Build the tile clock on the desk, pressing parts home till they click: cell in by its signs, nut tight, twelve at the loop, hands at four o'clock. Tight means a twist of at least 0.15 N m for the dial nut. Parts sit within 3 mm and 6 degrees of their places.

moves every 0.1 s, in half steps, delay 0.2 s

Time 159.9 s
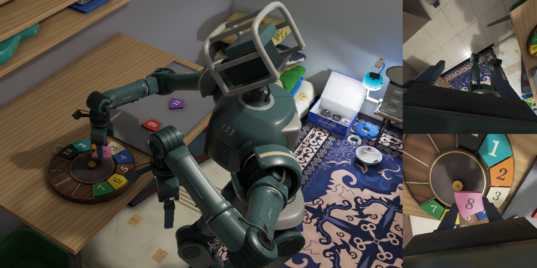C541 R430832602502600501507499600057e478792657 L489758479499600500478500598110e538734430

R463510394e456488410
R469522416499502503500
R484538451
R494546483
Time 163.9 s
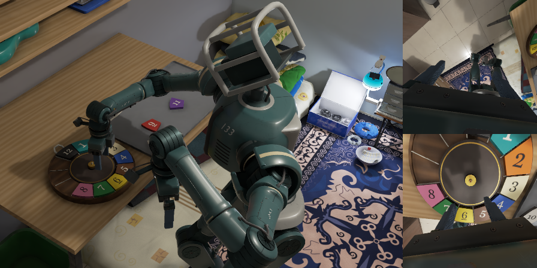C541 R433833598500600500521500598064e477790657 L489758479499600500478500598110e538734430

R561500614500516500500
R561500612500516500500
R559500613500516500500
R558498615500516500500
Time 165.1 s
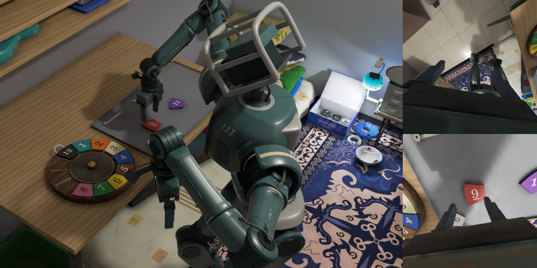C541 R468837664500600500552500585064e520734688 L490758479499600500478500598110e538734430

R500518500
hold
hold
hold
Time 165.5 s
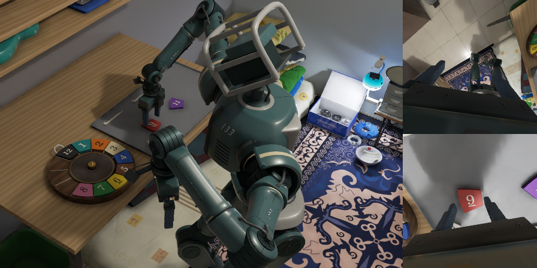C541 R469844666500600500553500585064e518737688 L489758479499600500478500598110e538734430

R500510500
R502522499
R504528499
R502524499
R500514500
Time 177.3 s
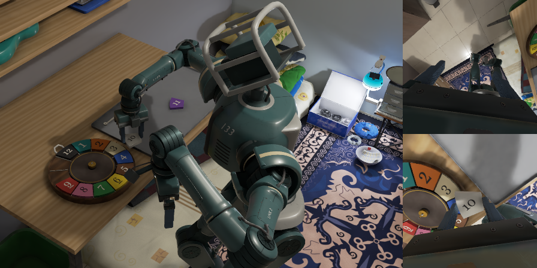C541 R451832622501600499589499546057e501775683 L490758480499600500478500598110e538734430

R386502429
R385502432501502502500
R385502432
R385502432501502502500
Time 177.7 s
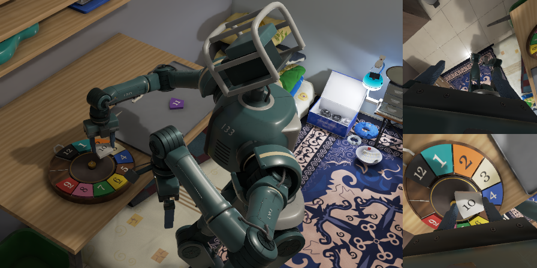C541 R431832609502600499589499545057e482791662 L490758479499600500478500598110e538734430

R388504433501502504500
R397512442
R412522452501502504500
R445538473
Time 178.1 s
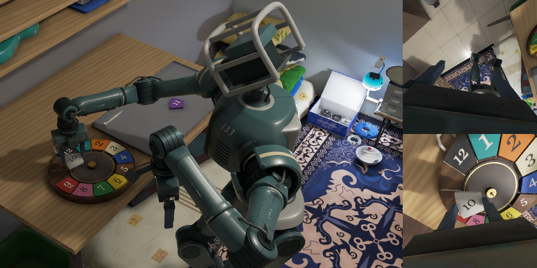C541 R407832594503600499590498544057e466789639 L489758479499600500478500598110e538734430

R478548491
R496540506
R500522504
R499508503
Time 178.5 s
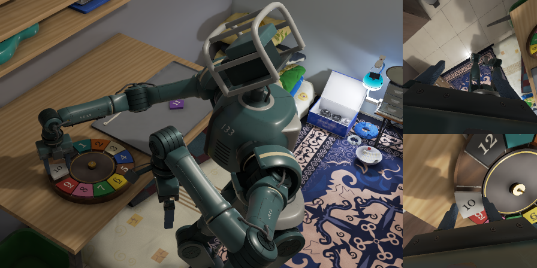C541 R395839587502600500590498544057e460785623 L489758479499600500478500598110e538734430

hold
hold
hold
R500512500
R500522500
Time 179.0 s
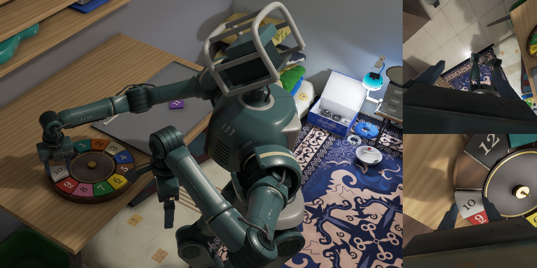C541 R395841588501600500590499543057e461786623 L489758479499600500478500598110e538734430

R500526500
R501520502
R501518502498500501500
R501524504
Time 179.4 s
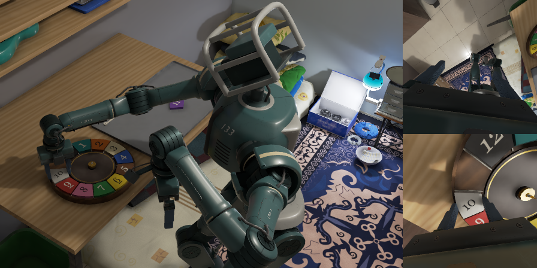C541 R395845587501600500590499543057e461787622 L490758479499600500478500598110e538734430

hold
hold
hold
R501510502
R500502500502500499510
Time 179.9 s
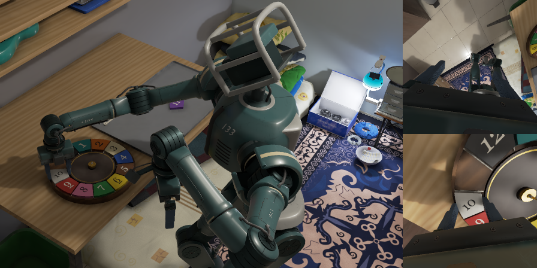C541 R395845588501600498590500544057e461787623 L490758479499600500478500598110e538734430

R500498500502500499507
hold
hold
hold
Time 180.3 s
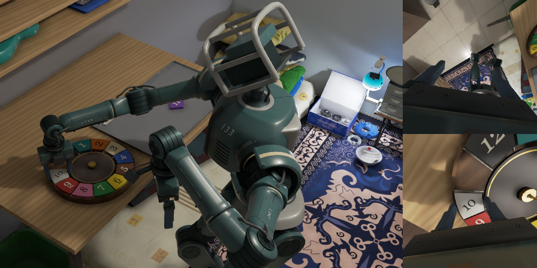C541 R395845588501600499590499544064e461787623 L489758479499600500478500598110e538734430

hold
R501478502
R504458505
R516446520498504501500
R533452537500506500500
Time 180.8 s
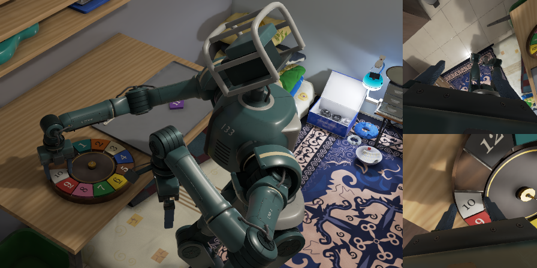C541 R395845588501600499590499544064e461787623 L489758479499600500478500598110e538734430

R554470565500508500500
R572488586499510498500
R584500599499512498500
R585500598499512498500e573514610
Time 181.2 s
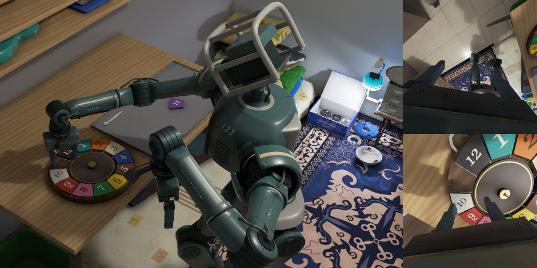C541 R402834595500600499592500540064e464787636 L489758479499600500478500598110e538734430

R584500599499512498500
R584502601499512498500
R584502601499512498500
R584502601501512497500
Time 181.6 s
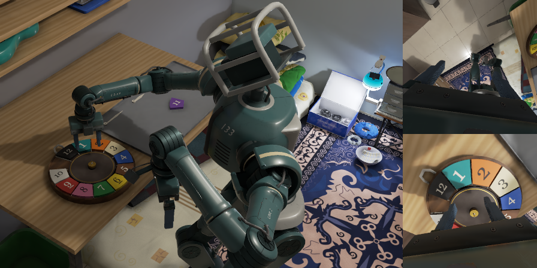C541 R419833616500600499595500532064e479790660 L489758479499600500478500598110e538734430

R584500599502512499500
R584500599500512500500
R584500599499512498500
R584498599499512498500
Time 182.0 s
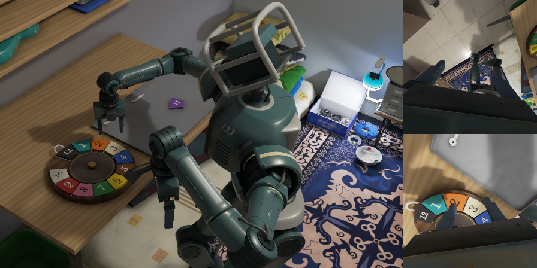C541 R436834637500600500597500524064e498779680 L489758479499600500478500598110e538734430

R582498600500512500500
R582496602500512500500e550344490
R581496602500512500500
R581498602500512500500
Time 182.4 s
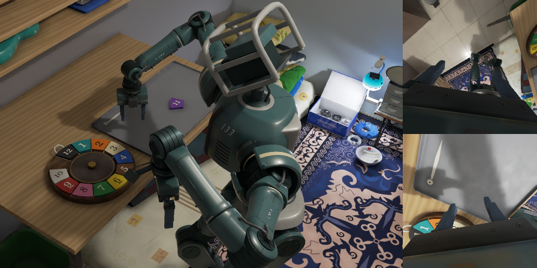C541 R452834655501600499599499516064e513745689 L489758480499600500478500598110e538734430

R583498604502512499500
R584498599502512499500
R584498599502512499500
R583502597502512499500
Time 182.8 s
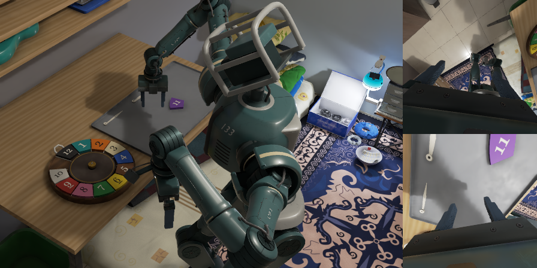C541 R469834676500600499600500508064e523724685 L490758479499600500478500598110e538734430

R569518583502510499500
R553534562502508499500
R530546534e501532515
R510548511
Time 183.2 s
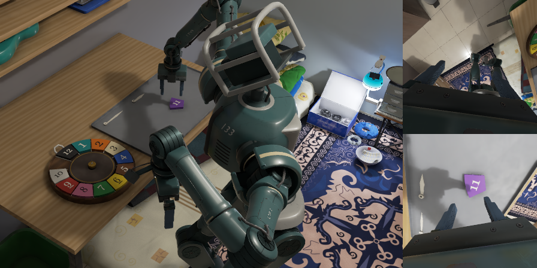C541 R488835698500600500600500498064e531720683 L490758479499600500478500598110e538734430

R500536500
R500518500
R500506500500500500500
hold
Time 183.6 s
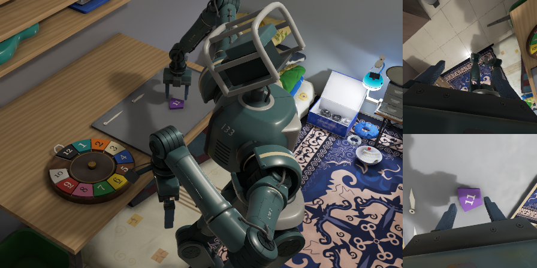C541 R491844702500600500600500496064e530726686 L489758479499600500478500598110e538734430

hold
R501510497
R501522497
R502526499
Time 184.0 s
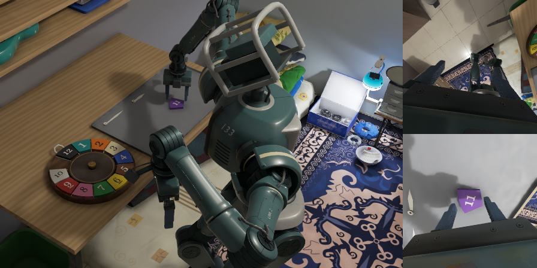C541 R491844702500600500600500496064e530727686 L490758479499600500478500598110e538734430

R502524499
hold
R500504500
hold
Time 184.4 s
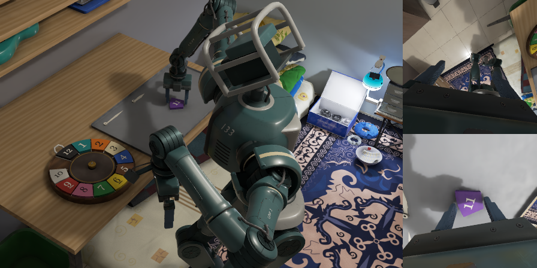C541 R492849702500600500600500496064e528730687 L489758479499600500478500598110e538734430

R500500500498498501460
R500500500498498501460
R500500500500500500460
R500500500500500500490
